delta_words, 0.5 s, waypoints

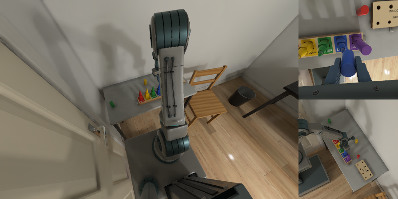R 92 575 589, 14 99 5, 91 -15 39, 27. Base. Head -19 55. Camera 775, 0 82 57, 100 0 0

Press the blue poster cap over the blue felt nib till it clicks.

R left 11 down 27 near 2 tipaway 0 close 27 B500500500
